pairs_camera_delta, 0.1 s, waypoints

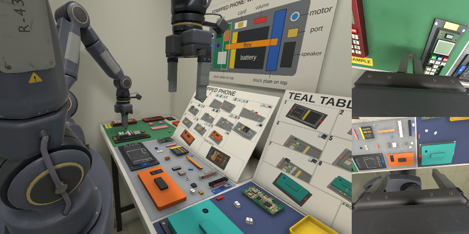R 21 -62 412, -3 96 27, 50 25 -83, 110. L -266 45 932, -3 96 28, 60 24 -77, 12. Base. Camera 348, 3 -96 -28

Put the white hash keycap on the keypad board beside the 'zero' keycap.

R: position x=+1 y=+0 z=+0 rotation rx=+0.1 ry=+0.0 rz=+0.0 | L: position x=+0 y=-5 z=-49 rotation rx=+0.1 ry=-0.4 rz=-0.2 grip=-2 | base forward=+0 left=+0 turn_left=+0.0
